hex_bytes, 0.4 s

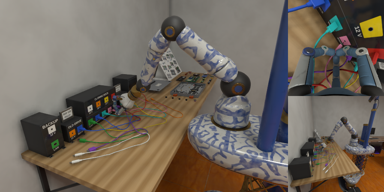R -178 452 1016, -65 69 32, 10 -34 93, 4, tips 0 -11 133, 8 4 132, -9 6 133. Base. Camera 494, -1 34 94, 100 4 0

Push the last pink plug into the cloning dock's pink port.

81C82E85A83D82082AFCD800800800800800800800800800800800800
